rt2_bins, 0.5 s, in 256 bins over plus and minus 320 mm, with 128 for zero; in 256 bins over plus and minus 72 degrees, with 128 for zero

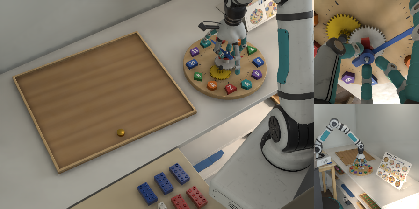R 452 -318 81, -1 1 -100, -28 -96 0, 28, tips 0 -21 147, 90 -29 144, 14 18 147, -13 18 147, -90 -29 145. Base. Camera -101 772 1316, 38 -48 -79, -77 -64 2

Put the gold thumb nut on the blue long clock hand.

0 128 128 136 128 128 128 208 128 128 128 134 126 123 128 128 128 128 128 128 121 126 123 128 128 128
